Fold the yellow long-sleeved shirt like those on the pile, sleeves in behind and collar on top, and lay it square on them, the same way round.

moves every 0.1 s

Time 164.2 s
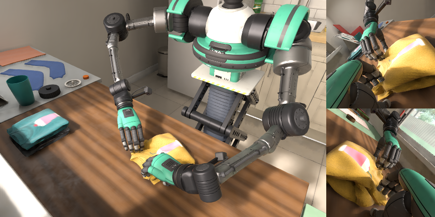C535 R476633384512594468533466412036t515522625i521573625m504573626r488573622l472575609e446560494 L497633349476594524565534432036t515478624i521427626m504427625r487427622l472424609e587594368

R500502498499500500500t500505499i500497499m500498499r500494500l500494500 L499503502501499501500t501496499i500504499r500506500l500507500
R501502497t501513497i499493499m500496499r500494500l500494500 L498503503t501488498i500507499m500503499
R501502498499500499500t501518495i499491498m500495498r500495500l500495500 L498503502501500501500t501483496i499509498m500504498r500504500
R501501498t502522493i499488497m500493498 L498501502t502478493i499513497m500507498r500503500l500503500
R501501499499501499500t502520493i500488497m500493498r500497500l500497500 L499499502501500501500t502478492i499514496m500508498r500503500l500503500
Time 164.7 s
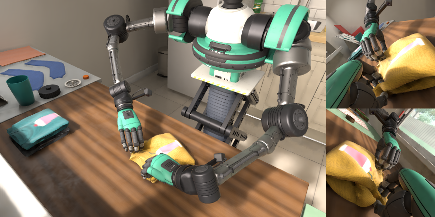C535 R476634383513593467532464412009t516541620i520562623m504566624r488566622l472568610e446562494 L496634350475593525565536433010t516460620i520438623m504433624r487434622l472432609e587595369

R501499498498500500500t502514495i500490498m500494499r500497500l501497500 L499499502502500501500i500511497m500507499r500504500l501504500
R501500498498500500500m501495499r500496500l501496500 L499500501i500510497m500505499r500504500l501504500
R501501498t501511496i500489497m501495500r500496500l500496500 L499501501501500501500t501489495i500512497m500505499r500504500l500504500
R501501498498500499500t501513495i500488496m500494499r500496500l500496500 L499501502501500502500t501488495m500505499r500504500l500504500
R501501498498500499500t501514494i499487496r500497500l500496500 L499501502501500502500t501486494i500513496m500505499
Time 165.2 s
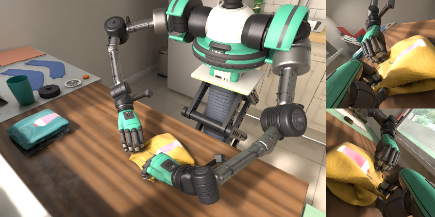C535 R477634381513592464532461413000t517545620i521560624m504561624r488560622l472563610e447565494 L495634351473592528564539434001t517456620i521440624m504440623r487440622l472438609e586596370

R500502499498500499500t501515493i499486495m500493498r500497500l500497500 L498501502502500501500i499514496m500505499r500503500l500503500
Rr500497500l500497500 L499501501502500501500t501484493i499515495m500506499
R500501500499500500500t502516493i500485495m501493498 Lm501506498r500503500l500502500
R501500499498500500500t502516492 L500500500500500501500t502482492i500516494m501506498l500502500
Rt501517492m500492497r500499500l500499500 L500500501501500501500m500506498r500502500l500502500
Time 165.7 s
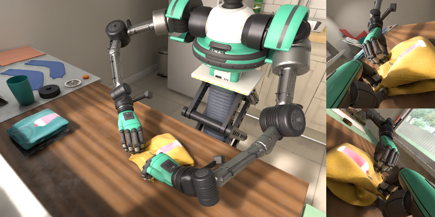C535 R477634381514591461531458415000t517545620i522560625m504561625r488557622l472558610e448568495 L494634352471591530563542435000t517456620i521440625m504441624r487444622l472442609e586596370

Ri498484494m500491497r500498500l500499500 Lm500507498
Lt501482491i499517493r500502500l500502500
Rt501518491l500499500 Lt501481491i499518494m501507497
Rt502519491i500483494l500499500
Lm500507497
Rm501491496r500499500 Lt501480490i498518493m500508497r500501500l500501500
Rl500499500 Lt501479490
Rt501520490i498483493 L500500500i499519493
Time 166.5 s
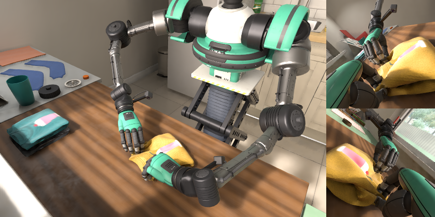C535 R477634381514591460531458415000t517545621i522560626m505560625r488554622l472556610e448569496 L494634352471590531563543435000t517456621i520441626m504443625r487447622l472445609e586596370

R501497500 L500497500m500508497r500501500l500501500e503498497
R501493500 L500494500
R501492500 L501492501t501478489i497520492m500509496r500502500l500501500
R501491500 L501491501l500501500
R501492501 L501491501t501477489
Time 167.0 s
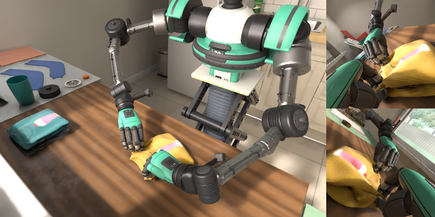C535 R477631381514591460531458415000t517545621i520560625m505560625r488554622l472556610e447566496 L495631352471591531563542435000t517456622i520441626m503444625r487449622l472446609e587596369

R501491500 L500491501
R501492500 L500492501l501501500
R501492500 L500492500
R501495500 L501495500
R500498500
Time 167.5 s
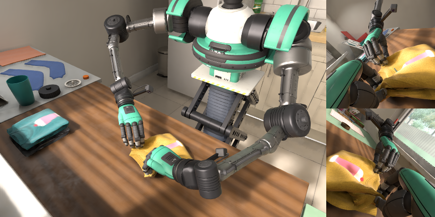C535 R478628381514591460531458415000t517545621i520560625m505560625r488554622l472556610e446562496 L495627353471591531563542435000t517456622i519440626m503444625r487449622l473448610e588595368

hold
hold
hold
R502503499503500500500
R501507499506500502500e498480482
R501508499507500503500e498473479
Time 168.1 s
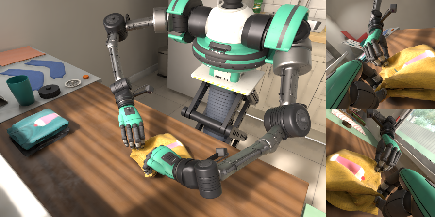C535 R478629381513592464532462413000t517545621i520560625m505560625r488554622l472556610e446559492 L495627353471591531563542435000t517456622i519440626m503444625r487449622l473448609e588595368

R500507499508500503500e500476479
R499504501507500502500t501513494i500486495m500492497r500501500l500501500e501484486
R498500502504500502500t499498501i501495498m500498499r500505500l500505500e501490493
R498500503503500502500t498488503i501501500m499502500r500508500l499508500
R499500502504500501500t498487503l500506500e500498499
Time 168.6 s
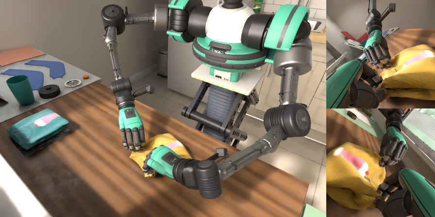C535 R478631382509596474533472410003t516541622i521559625m504560625r488558622l472560610e446550486 L495627353471591531563542435000t517456622i519440626m503444625r487449622l473448609e588595369

R499499501504500501500t499484502i500508500m500507500r500508500l501507500e500501499
R499500502503500501500t500494501i500503500m500502500r500502500l501503500e500501500
R499499502503500502500t500494500i500506500m500506500r500506500l500507500e500499500
R499500502504500502500t500499500i500503500m500502500r500503500l500503500e500497498
R499499502504500501500t500493500i500508500m500508500r500508500l500508500
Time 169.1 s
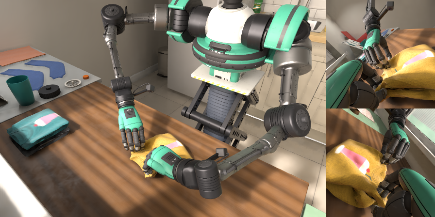C535 R477631383507598480533479408024t515527624i521566625m504566625r488566622l472569610e446550485 L495627353471591531563542435000t517456622i519440626m503444625r487449622l473448609e588595368

R499499502503500501500t500498500i500502500m500502500r500502500l500502500
R500496500502499501500t500494500i500505500m500506500r500506500l500506500
R502493499t500498500i500502500m500502500r500502500l500502500
R502491499501499500500t500496500i500504500m500504500r500504500l500504500
R502492498501499500500
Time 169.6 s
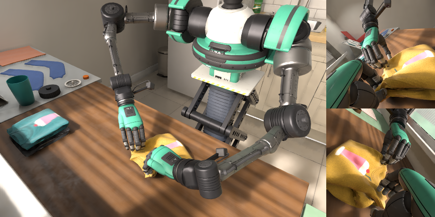C535 R477629383506599485535483408037t515521624i521573625m504573625r488573622l472575610e446549485 L495627353471591531563542435000t517456622i519440626m503444625r487449622l473448609e588595368

R502498497501499501500
R502503497501500501500
R502505497501500500500
R501505497501500500500
R501506498
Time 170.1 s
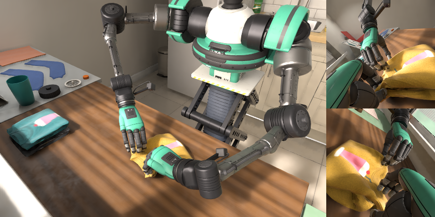C535 R478630381505599486536485408040t514520624i521574625m504575625r488575622l472577610e446549482 L495627353471591531563542435000t517456622i519440626m503444625r487449622l473448609e588595368

R501506500
R500506500
R500506500
R500506500
R500506501
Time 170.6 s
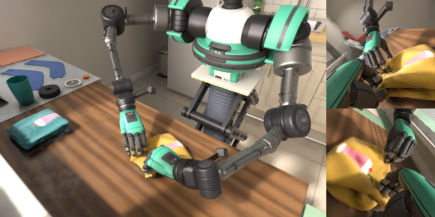C535 R478634381505599487535486408040t514520624i521574625m504575625r488575622l472577610e447550481 L495627353471591531563542435000t517456622i519440626m503444625r487449622l473448609e588595368

R500504501
hold
R500501500
hold
Rt500502500i500498500m500497500r500498500l500499500
R500501500500500500500t501505500i500499500m500499500r500495500l500495500
R500501499499500500500t501510499i500496500m500498500
